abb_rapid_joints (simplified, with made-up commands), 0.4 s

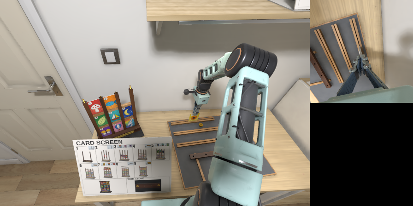R joints 26 61 16 78 -21 44 83, 599 -158 106, 0 -1 -100, 100 9 0, 1. Torso joints 442. Base. Camera 0 131 830, 69 -4 -72, -5 -100 0
MoveAbsJ [25.6,60.8,16.5,77.9,-21.2,44.2,82.9], v10, fine, tool0;
g_MoveTo 1.0;
Set_torso [442.3];
Set_base [0.0,0.0,0.0];

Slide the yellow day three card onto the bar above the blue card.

MoveAbsJ [25.8,56.4,17.6,80.3,-20.8,46.3,83.6], v100, fine, tool0;
g_MoveTo 0.0;
Set_base [0.0,-0.1,0.0];
